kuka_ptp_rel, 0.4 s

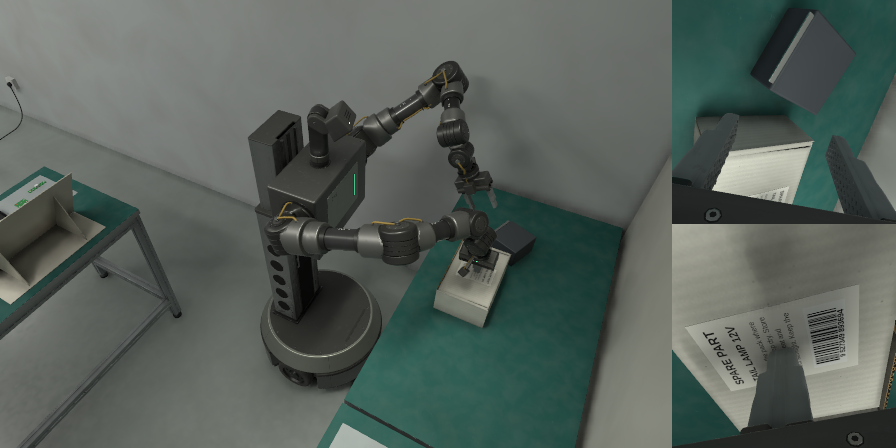R joints 111 2 -112 70 -56 30 78, 611 25 860, 4 31 -95, -100 2 -4, 0. L joints 134 32 -119 121 -65 -1 85, 554 229 948, 51 -1 -86, 86 -2 51, 70. Torso joints 548. Base. Camera 710 -1060 2097, -35 61 -71, 88 47 -3

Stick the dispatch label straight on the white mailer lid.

R: PTP_REL {A1 1.08, A2 2.44, A3 3.23, A4 7.64, A5 -1.25, A6 -3.32, A7 4.26}
R: GRIP(2.3)
L: PTP_REL {A1 1.04, A2 0.86, A3 -1.36, A4 -0.36, A5 0.91, A6 0.57, A7 -1.42}
SET_torso({t1 -0.8})
